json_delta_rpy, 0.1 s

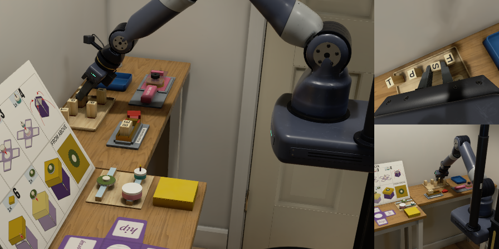R 718 -71 45, 56 -8 -83, -15 -99 -1, 23. Base. Camera 230 1507 763, 10 -89 -44, -99 -14 5

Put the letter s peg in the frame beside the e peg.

{"arm": {"position": {"x": -0.4, "y": -0.1, "z": 11.9}, "grip": 0.00}}
